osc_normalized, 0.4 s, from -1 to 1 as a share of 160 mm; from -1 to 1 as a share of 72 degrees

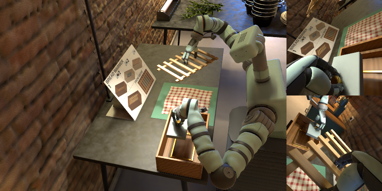R 454 -126 1090, 0 0 -100, 58 82 0, 55, tips 13 6 104, 18 73 105, 4 74 105. L 458 217 956, 0 0 -100, -71 71 0, 11, tips 13 -27 104, 18 -51 105, 3 -50 105. Base. Camera 297 1089 1868, 27 -72 -64, -96 -27 -9

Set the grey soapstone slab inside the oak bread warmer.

[0.012, -0.007, -0.006, 0.001, 0.002, 0.000, 0.01, 0.000, 0.000, 0.000, 0.000, 0.000, 0.000, 0.000, 0.000, 0.000, 0.011, -0.007, -0.004, 0.000, 0.000, 0.000, 1.00, 0.000, 0.000, 0.000, 0.000, 0.000, 0.000, 0.000, 0.000, 0.000, -0.115, 0.034, -0.003]
